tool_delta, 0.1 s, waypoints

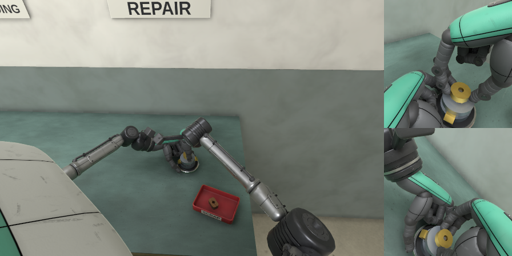R -28 625 575, 0 100 1, -16 -1 99, 24, tips 14 27 124, 24 66 125, 6 65 125, -10 40 58, -21 40 53. L -40 674 578, 56 71 -42, -60 0 -80, 46, tips 15 -8 125, 15 -94 126, 6 -45 63, -10 -43 56, -22 -41 51. Base. Camera 687, -1 66 75, 100 2 0

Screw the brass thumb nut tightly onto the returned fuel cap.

R501501500500500509502t501499500i500502500m500501500r500500500l500500501 L500500500500498500486t501475497i502526500m500500501r500500500l500500500 B501499500
